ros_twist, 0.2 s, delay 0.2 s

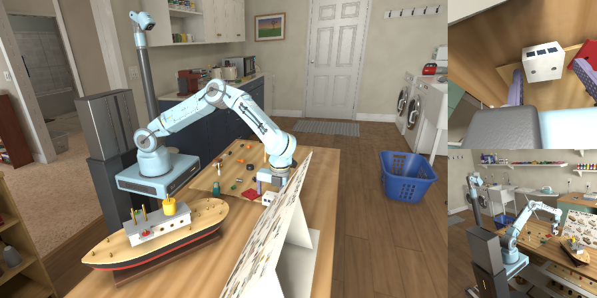R 683 -92 892, 1 2 -100, -100 8 -1, 69. Base. Camera 840 -836 1390, -40 83 -39, 91 41 -6

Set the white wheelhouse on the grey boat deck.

twist: {linear: {x: -0.009, y: 0.004, z: -0.016}, angular: {x: 0.00, y: 0.00, z: 0.00}}
gripper: {position: 0.069}
cmd_vel: {linear: {x: 0.000, y: 0.000}, angular: {z: 0.00}}
